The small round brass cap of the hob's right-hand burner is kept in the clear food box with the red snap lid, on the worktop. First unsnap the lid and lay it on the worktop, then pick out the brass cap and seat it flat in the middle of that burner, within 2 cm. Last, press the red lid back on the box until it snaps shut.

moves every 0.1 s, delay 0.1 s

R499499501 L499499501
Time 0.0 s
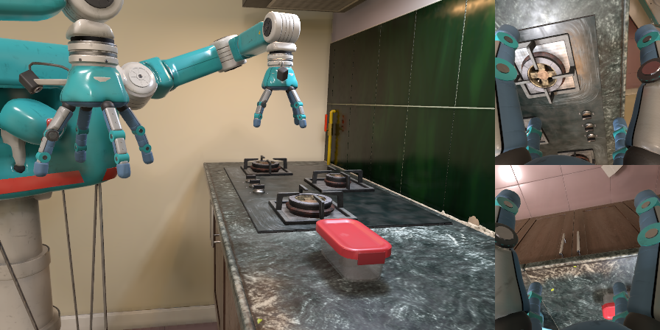C510 R451523369500600500571500570126t500427623i572500623m500572623r428500623e390477331 L520513464500600499428499430126t500573623i573500623m500427623r427500623e486467528

Lt500503499i503500499m500497499r497500499
Lt500512494i512500494m500488494r488500494
Lt500523485i523500485m500477485r477500485
Lt500527479i527500479m500473479r473500479
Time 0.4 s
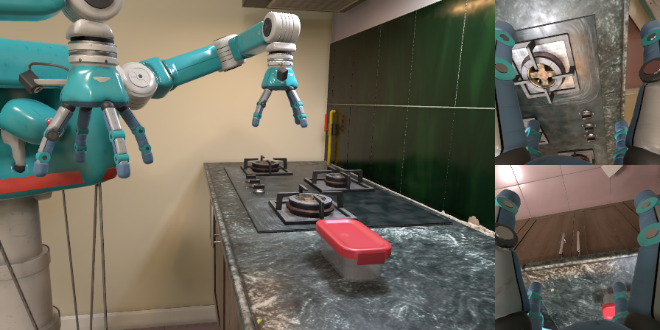C510 R451523369500600500571500570126t500427623i572500623m500572623r428500623e390477331 L520513464500600499428499430126t500585617i584500618m500416618r416500618e486467528

Lt500520482i522500481m500478481r478500481
hold
hold
R500498500
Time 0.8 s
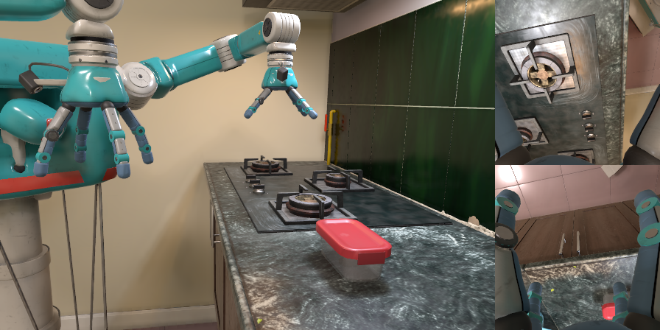C510 R451523369500600500571500570126t500427623i572500623m500572623r428500623e390477331 L520513464500600499428499430126t500604600i604500600m500396600r396500600e486467528

hold
Rt500497499i503500499m500503499r497500499
R499499501t500488494i513500494m500513494r487500494
Rt500477485i524500485m500524485r476500485
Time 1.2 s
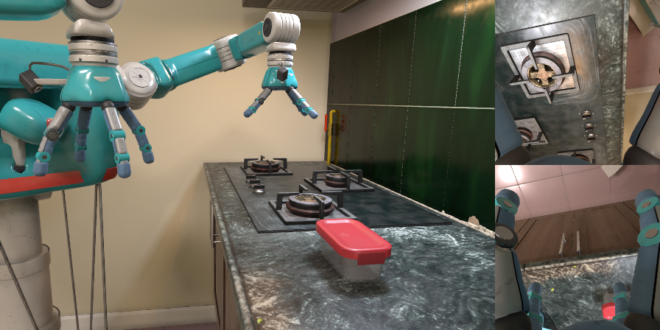C510 R451523369500600500571500570126t500426623i574500623m500574623r426500623e390477331 L520513464500600499428499430126t500604600i604500600m500396600r396500600e486466528

Rt500474480i527500479m500527479r473500479
Rt500480482i521500481m500521481r479500481
hold
hold
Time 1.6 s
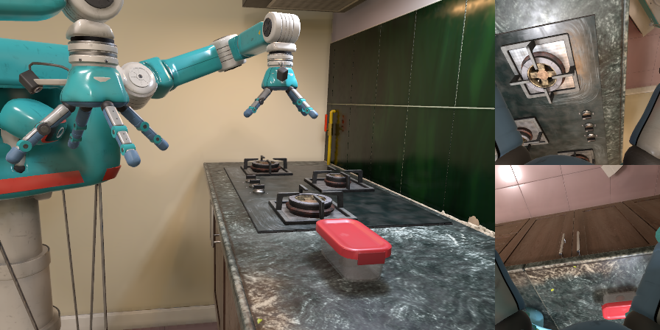C510 R451523369500600500571500570126t500399603i603500601m500603601r397500601e390477331 L520513464500600499428499430126t500604600i604500600m500396600r396500600e486466528

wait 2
Rt500499498
R500500500 L500500500
R500505500e501514500 L500505500e501507500
R499512501e502526500 L500512500e500513500
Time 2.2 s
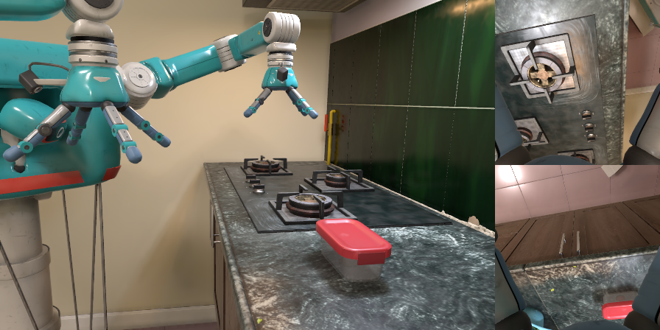C510 R452523369500600500571500570126t500397602i604500600m500604600r396500600e390479331 L520513464500600499428499430126t500604600i604500600m500396600r396500600e486468528

R499519501e502531500 L499518501e499517500
R500523501e502533500 L499522501e498518500
R499525500e502534500 L499525501e499519500
R499523500e502532499 L500523500e499519499
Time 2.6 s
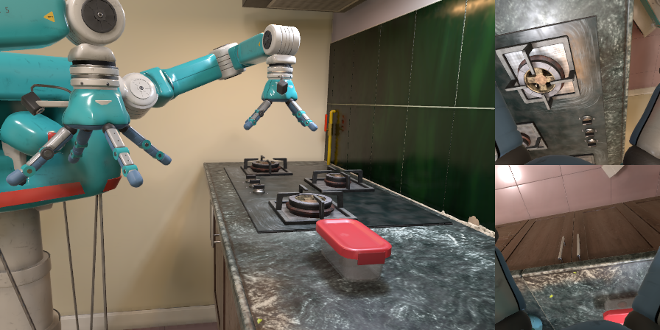C510 R452533369500600501571499570126t500397602i604500600m500604600r396500600e391494331 L520523464500600499428499430126t500604600i604500600m500396600r396500600e486476528

R499521501e502528500 L500521500e499518499
R500521501e502527500 L499521500e499517499
R499519501e502526500 L499519501e499516499
R499519501e502525500 L499518501e498515499
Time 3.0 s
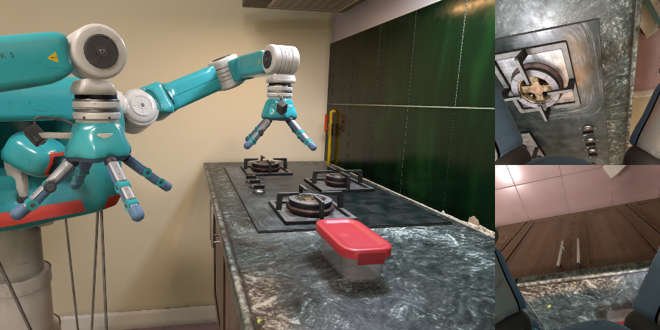C510 R452543369500600501571499570126t500397602i604500600m500604600r396500600e391506331 L520533464500600499428499430126t500604600i604500600m500396600r396500600e485483528

R500519500e502525500 L499519501e498515499
R500519500e502525500 L500519500e498515498
R499519500e502526499 L500519500e498515498
R499519501e502526499 L499520501e498515498
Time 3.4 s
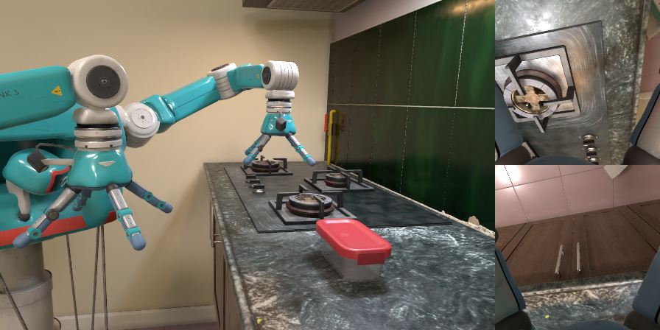C510 R452551369500600501571499570126t500397602i604500600m500604600r396500600e392514331 L521540464500600499428499430126t500604600i604500600m500396600r396500600e485488527

R500518501e502525500 L499518500e497514498
R499519501e503527500 L499519501e497514498
R499517500e503526500 L499516501e497514498
R499511500e503520500 L500510501e497512498
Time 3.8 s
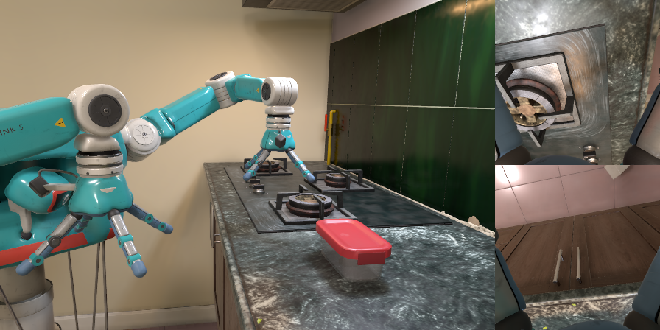C510 R451560369500600501571499570126t500397602i604500600m500604600r396500600e393526331 L520550464500600499428499430126t500604600i604500600m500396600r396500600e483494527

R499505501e503512501 L499505501
Re501505501
R500498501
hold
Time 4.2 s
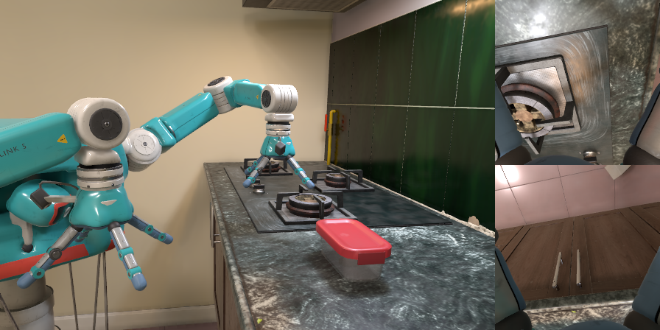C510 R451562369500600500571499570126t500397602i604500600m500604600r396500600e394531331 L520552464500600499428499430126t500604600i604500600m500396600r396500600e482497526

L500500500
Lt500500501i499500501m500501501r501500501
L504499494500499500500t500493506i490500509m500510509r510500509
L510498485500497500500t500489509i488500510m500512510r512500510
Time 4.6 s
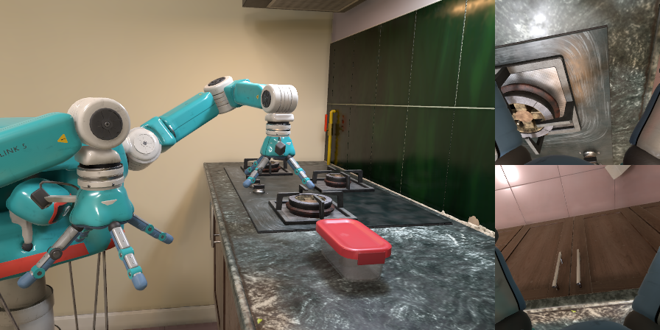C510 R451563369500600501571499570126t500397602i604500600m500604600r396500600e394531331 L520553464500600499429499430126t500603601i603500602m500397602r397500602e485500526

L517499477500496500500t500489508i492500506m500508506r508500506
L521498470500496500500t500496503i498500500m500502500r502500500
L521497464500496499500t500498501i502500497m500498497r498500497e532535456
Re500502500 L524497459501496499500i512500489m500488489r488500489e525513453
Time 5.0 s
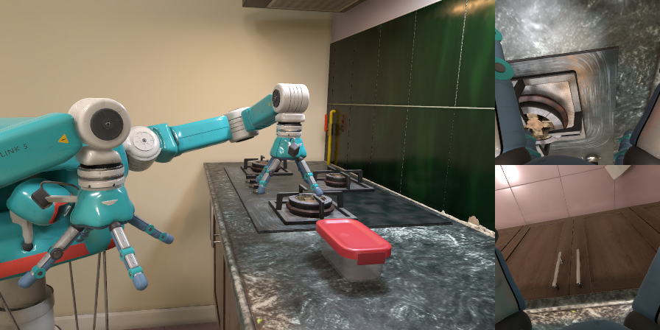C510 R452563370500600500571499570126t500397602i604500600m500604600r396500600e394531331 L527552455499600499432499427126t500593610i590500614m500410614r410500614e498522518

Re500501500 L528497456501496500500t500498502i515500486m500485486r485500486e520501450
L530496453500496499500t500496503i505500495m500495495r495500495e515494449
L529496454500496499500t500499501i502500498m500498498r498500498e511489448
L529496456500496499500i495500504m500505504r505500504e506485449
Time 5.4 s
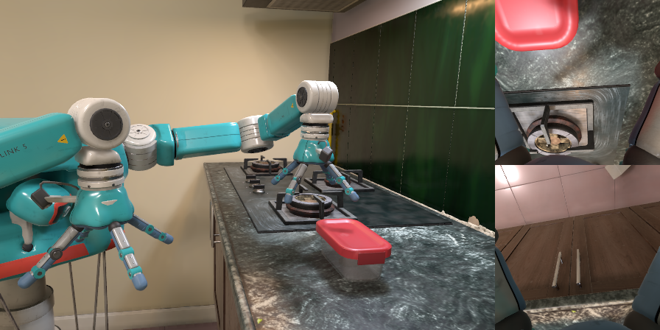C510 R452563369500600500571499570126t500397602i604500600m500604600r396500600e394531331 L539552436499600500437500422126t500591611i600500604m500400604r400500604e508524496

L528496459499496499500i495500504m500505504r505500504e502482450
L522497467499496499500i496500503m500504503r504500503e499485458
L515497477499497499500i495500503m500505503r505500503
L507497490499498499500t500495504i494500505m500506505r506500505
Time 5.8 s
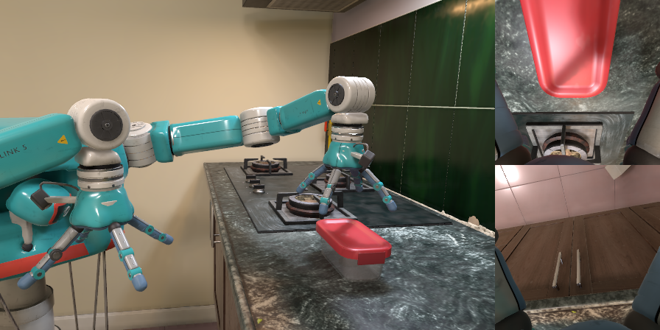C510 R452563369500600501571499570126t500397602i604500600m500604600r396500600e394532331 L551551419499600501442500419126t500591611i595500609m500405609r405500609e509517474

L502498498t500487507i484500510m500516510r516500510
R499499501 Lt500498501i497500502m500503502r503500502
Lt500505496i502500497m500498497r498500497
Lt500508495
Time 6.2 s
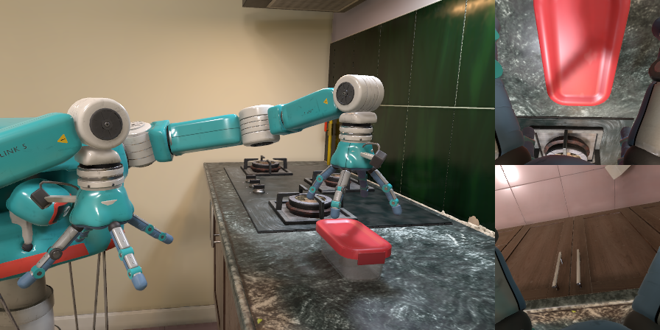C510 R451563369500600501571499570126t500397602i604500600m500604600r396500600e394532331 L553550416500600500443500418126t500585615i585500615m500415615r415500615e509517470

Li504500497m500496497r496500497
L499498502
hold
hold
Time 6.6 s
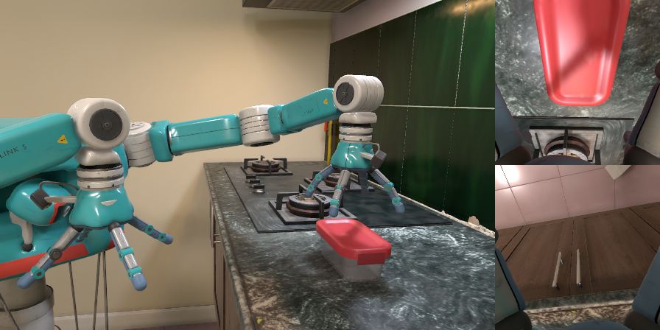C510 R451563369500600501571499570126t500397602i604500600m500604600r396500600e394532331 L553550416500600500443500418126t500591611i590500611m500410611r410500611e509517471

L499499500i499500501m500501501r501500501
L499506496500501500500t500496504i495500504m500505504r505500504
L499515491
L499524490500501500500t500499501i499500501m500501501r501500501
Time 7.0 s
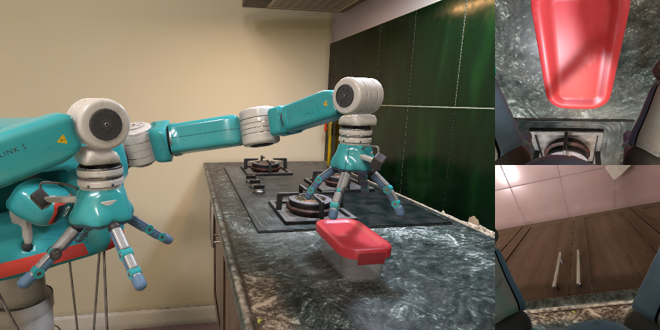C510 R451563369500600501571499570126t500397602i604500600m500604600r396500600e394532331 L553552415500600500443500418126t500589613i588500613m500412613r412500613e509517470

L499528493500501500500t500498501i498500501m500502501r502500501
L499525497t500498501
L499516500500501499500
L499507501
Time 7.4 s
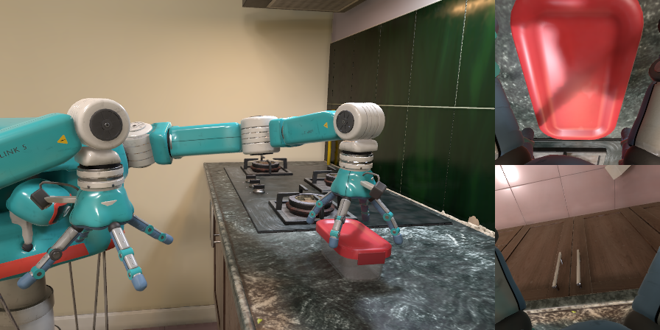C510 R452563369500600501571499570126t500397602i604500600m500604600r396500600e394532331 L553564412500600500442500419126t500586615i586500615m500414615r414500615e510523469

L499501501500500500500
hold
hold
R501498501496495496500t500500501i496500504m500496504r504500504e499492498 Lt500496503i496500503m500504503r504500503
R502498502493491492500t500509507i488500511m500488511r512500511e496484495 Lt500488507i489500507m500511507r511500507
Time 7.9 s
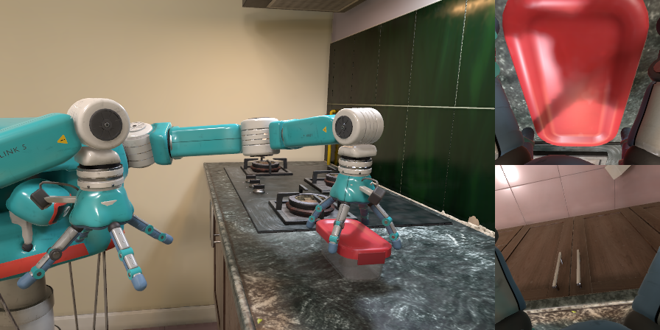C510 R451563369500600501571499570126t500397602i604500600m500604600r396500600e394532331 L553565412500600500442500419126t500586615i585500615m500415615r415500615e510523469

R504497503492489490500i489500509m500489509r511500509e494481494 Lt500488507i488500507m500512507r512500507
R505497502492489490500t500511508i495500504m500495504r505500504e496483496 Lt500489505i488500505m500512505r512500505
R507498502492489490500t500509506i500500498m500500498r500500498e498490498 Lt500499501i498500501m500501501r501500501
R508498503492489490500t500507505e499495499 Lt500495501i484500506m500515505r515500505
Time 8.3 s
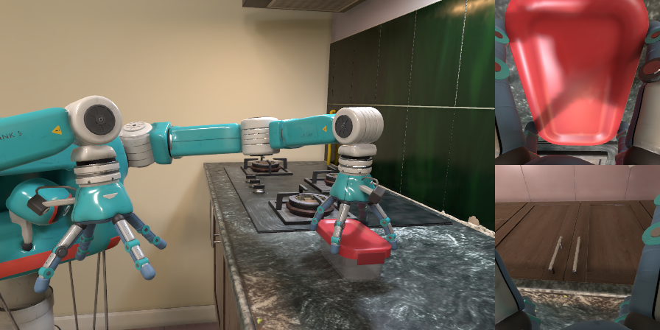C510 R454562370514598491560499580126t500407609i591500613m500591613r409500613e392524329 L553564412500600500442500419126t500576621i579500620m500422620r423500620e510523469

R509497504491489490500t500505504i499500499m500499499r501500499e499494500 Lt500484505i467500509m500533508r531500508
R511497504491489490500t500504503i493500504m500493504r507500504 Lt500475506i455500508m500544507r544500507
R513497504492489490500t500505503i494500504m500494504r506500504 L499497500i457500506r542500506
R513499504492489491500t500502501i498500501m500498501r502500501 L499494500500498500500
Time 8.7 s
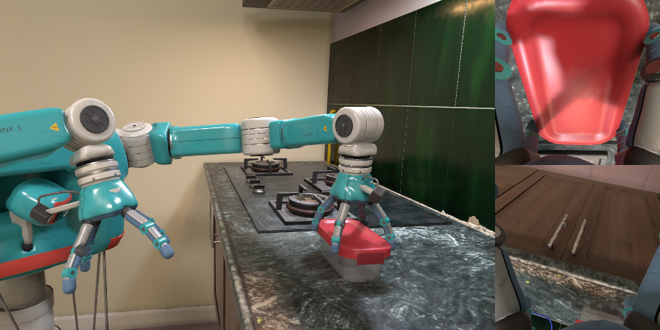C510 R458561371531593482545502589126t500414615i590500612m500590612r410500612e391522329 L553564412500600500442500419126t500575621i575500621m500425621r425500621e510523469

R514497504492489490500t500502501i495500503m500495503r505500503 L499489499500491500500t500477505i459500506
R515497505492489490500t500509505i484500508m500484508r516500508e502505502 L497485498500484500500i460500506
R514497504491489490500t500501500i496500502m500496502r504500502e502508501 L493485494500481500500
R515497504491489490500t500497499i502500499m500502499r498500499e502504502 L489487490499481500500
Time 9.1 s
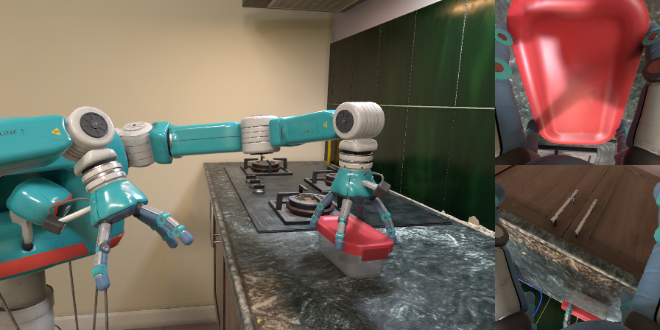C510 R465561372548585478531507595126t500419618i582500617m500582617r418500617e392522329 L552561412500600501453501412126t500575621i575500621m500425621r425500621e510521468

R515497503492489490500 L486492486500481500500
R515496504492489490500 L483493484500481499500
R514500504492489490500 L481499483500480500500
R515498504492489490500 L482498482499480500500
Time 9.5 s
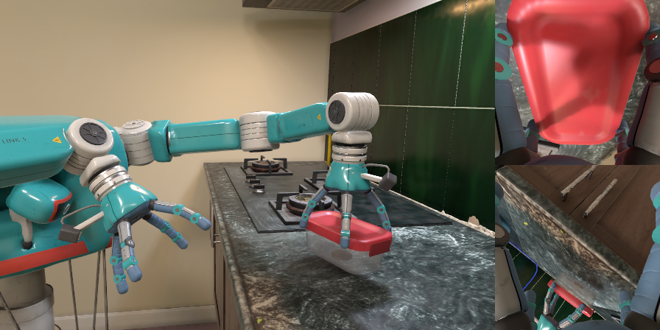C510 R472560374564574477516516597126t500416617i583500617m500583617r417500617e392523330 L547558406500600501480501402126t500575621i575500621m500426621r425500621e509520465

R515497504492489490500 L482498482500481500500
R514497503492490490500 L482497482500481500500
R515497503491489490500 L482498483500481500500
R515498504491489490500 L482498483499481500500
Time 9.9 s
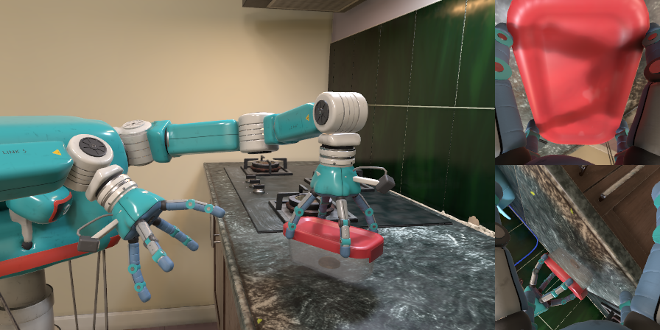C510 R480559376577561481504526596126t500416617i583500616m500583616r417500616e392525329 L539558397499600501509501400126t500575621i575500621m500426621r425500621e508520461

R515497504492489490500 L483498483499481499500t500476506i461501506r541501506
R515497504492489490500 L483498483500481500500i461501506r541501506
R515497503492489490500 L485501486500481500500i461501506r541501506
R514498503492489490500 L488505489500480500500i461501506r541501506
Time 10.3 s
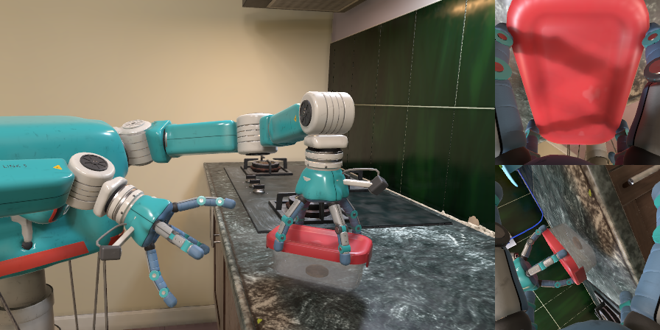C510 R487558377588546488493538592126t500416617i583500616m500583616r417500616e392527329 L532558390499600500537500407126t500575621i575500621m500426621r425500621e507521456

R513498503492489490500 L493507494500480500500i461502506r541502506
R512498503492489490500 L496508497500481500500i461502506r541502506
R511498502492489490500 L498506499500481500500i461502506r541502506
R509498502491489490500 L498504500500481500500i461502506m499540506r541502506
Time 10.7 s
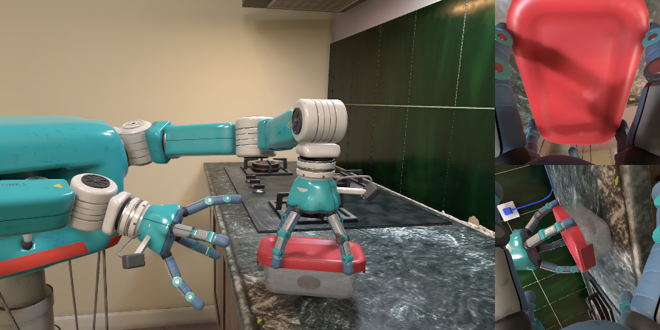C510 R493558379595531498485551585126t500416617i583500616m500583616r416500616e392531328 L529562386499600500562501422126t500575621i575500621m500426621r425500621e507522453

R507498502491489490500 L499503501499481500500i461502506m499540506r541502506
R506499502492489491500 L499503501499483500500i461502506m499540506r541502506
R505499501492489491500 L500502501500489500500t500475506i461502506m499540506r541502506
R503499500492490491500 L499503500i461502506m499540506r540502506
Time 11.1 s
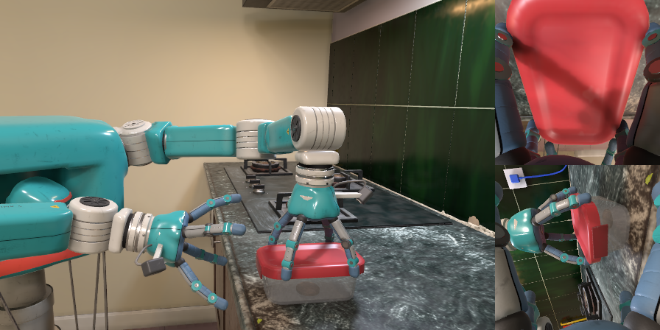C510 R497557380598518512480563575126t500416617i583500616m500583616r416500616e390536327 L529564386498600499581501442126t500575621i575500621m500425621r425500621e507524454

R501499500495494494500 Li461502506m499540506r540502506
Li461503506m499540506r540503506
R500498501 Li461503506m499540506r540503506
Li461503506m499540506r540503506
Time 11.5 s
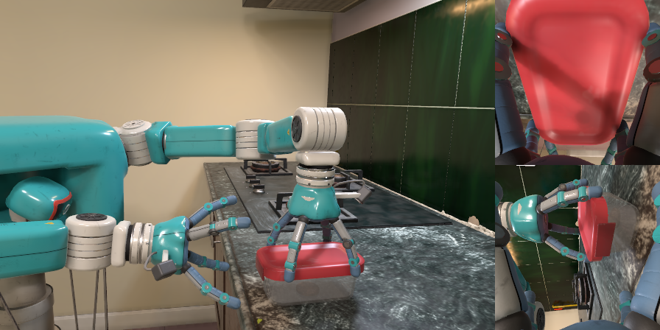C510 R498557380597511520479571568126t500416617i583500616m500583616r416500616e388540326 L529564386498600500583502445126t500575621i575500621m500425621r425500621e507524454

Li461503506m499540506r540503506
Li461503506m499540506r540503506
R499498501 Li461503506m499540506r540503506
R499497501 Li461503506m499540506r540503506
Li461503506m499540506r540503506
Li461503506m499540506r540503506
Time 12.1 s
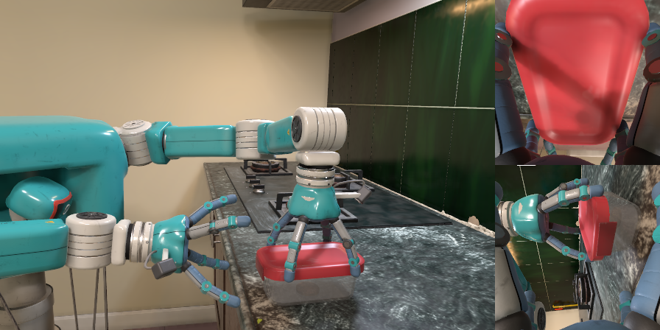C510 R498557380598511520479570568126t500416617i583500616m500583616r416500616e388540326 L529564386498600500583502445126t500575621i575500621m500425621r425500621e507524454

Li461503506m499540506r540503506
Li461503506m499540506r540503506
R503501502 Li461504506m499540506r540504506
R509503504500499500500 Li461504506m499540506r540504506
R518506506 Li461504506m499540506r540504506
R527508508 Li461504506m499540506r540504506
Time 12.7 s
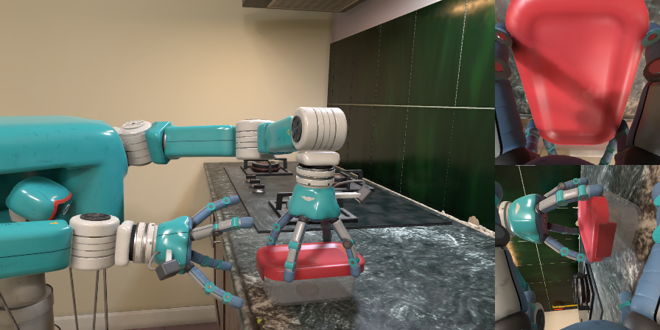C510 R500558381597511520478570568126t500416617i583500616m500583616r416500616e390540328 L529564386498600500583502445126t500575621i575500621m500425621r425500621e507524454

R531508509 Li461504506m499540506r540504506
R530505508 Li461504506m499540506r540504506
R524501506 Lt500474506i461504506m499540506r540504506
R517499504 Li461504506m499540506r540504506
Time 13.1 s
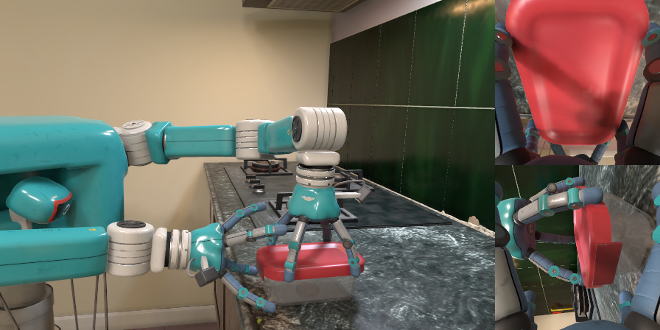C510 R514561385597511521478570568126t500416617i583500616m500583616r416500616e399544341 L529564386498600500584502445126t500575621i575500621m500425621r425500621e507524454

R511499502 Li461504506m499540506r540504506
Li461504506m499540506r540504506
Li461504506m499540506r540504506
Li461504506m499540506r540504506
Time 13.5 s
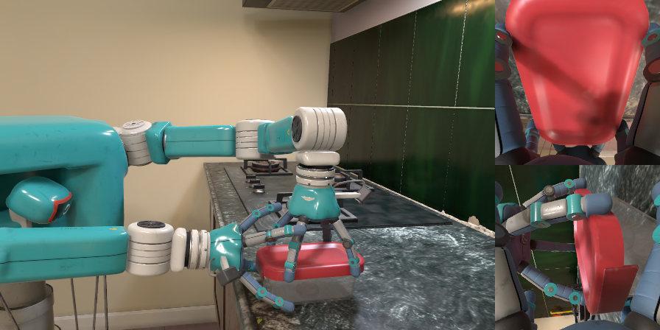C510 R518562385597511520478570568126t500416617i583500616m500583616r416500616e401544344 L529564386498600500583502445126t500575621i575500621m500425621r425500621e507524454

Li461504506m499540506r540504506
Rt500486488i491500505m500491505r491500494 Li461504506m499540506r540504506
Ri486500506m500486506r490500493 Li461504506m499539506r540504506
Rt500489491i486500506m500486506r491500494 Li461504506m499539506r540504506
Ri486500505m500486505r494500495 Li461505506m499539506r540505506
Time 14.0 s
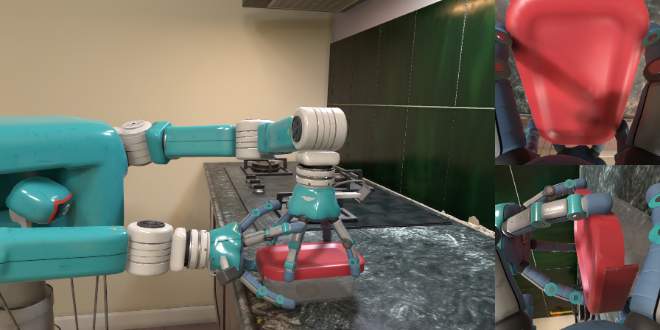C510 R518561385597511520478570568126t500404607i574500621m500574621r409500612e400544344 L529564386498600500583502445126t500575621i575500621m500425621r425500621e507524454

Ri485500504m500485504r495500497 Li461505506m499539506r540505506
Ri485500503m500485503r496500497 Li461505506m499539506r540505506
Ri486500503m500485503r497500498 Li462505506m499539506r540505506
R500498500i486500502m500485502 Li462505506m499539506r540505506
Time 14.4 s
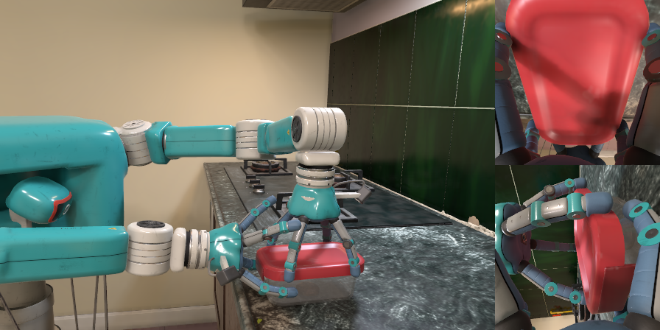C510 R518562385597511520478570568126t500402606i560500625m500563625r403500607e400545344 L529564386498600500584502445126t500575621i575500621m500425621r425500621e507524454

Ri485500502m500485502r499500499 Li462505506m499539506r540505506
R500498500500500499500 Li461505506m499539506r540505505
Li461505506m499539506r540505505
Ri486500501 Li461505506m499539506r540505505
Li461505506m499539506r540505505
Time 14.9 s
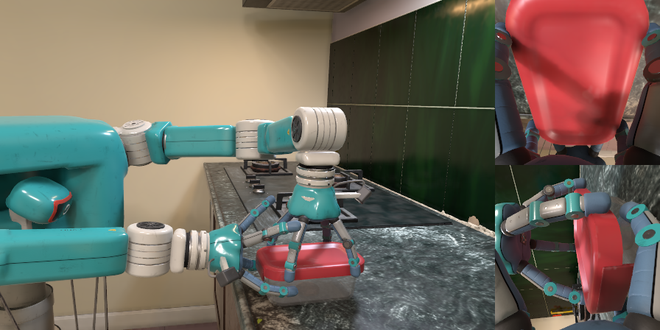C510 R518562385597510520478570568126t500402605i559500626m500562625r402500606e400545344 L529564386498600500584502445126t500574621i575500621m500425621r426500621e507524454

R500499501 L499501501i461505506m499539506r540505506
R499502501 L499499501i461505506m499539506r540505506
R499504501 L499497500i462505506m499539506r540505506
R499506501 L499496500i462505506m499539506r540505506
R499506501 L499494501t500474505i462505506m499539506r540505505
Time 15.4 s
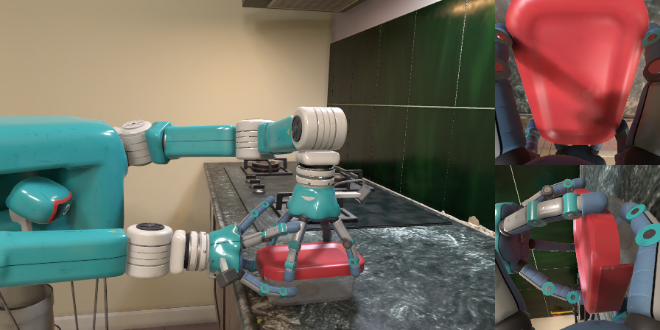C510 R518562385597510520479570568126t500402605i559500625m500562625r402500606e400546344 L529564386498600500584502445126t500574621i575500621m500425621r426500621e507524454

Ri490500501m500489502 L499492501i462505506m499539506r540505505
L500493500i462505506m499538506r540505506
L500492500i462505506m499538506r540505506
L499491500i461505506m499539506r540505506
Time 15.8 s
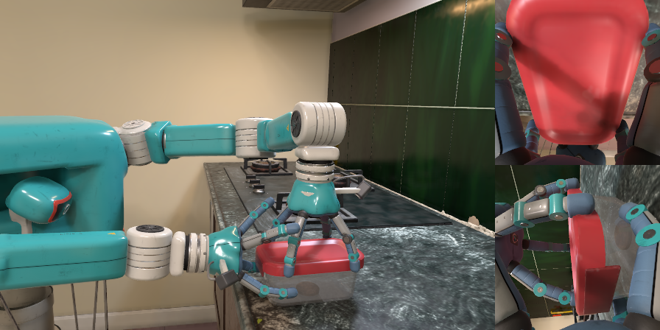C510 R518563385597509520479570568126t500402605i558500625m500562625r402500606e400547345 L529562386498600500583501445126t500574621i575500621m500425621r426500621e507522453

L500490501i462505506m499538506r540505506
L500492501i462505506m499538506r540505506
Lt500474506i462505506m499538506r540505506
L500498500i462505506m499538506r540505506
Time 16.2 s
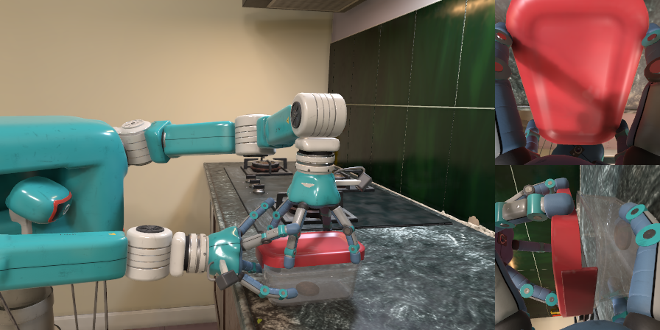C510 R518563385597509520479570568126t500402605i558500625m500562625r402500606e400547345 L528559386498600500583501445126t500574621i575500621m500425621r426500621e506521453

Li462505506m499538506r540505506
Li462505506m499538506r540505506
Rt500509507i507500498m500505499r509500506 L500499501i462506506m499538506r540506506
R500502501t500512510r512500509 L500498501i462506506m499538506r540506506
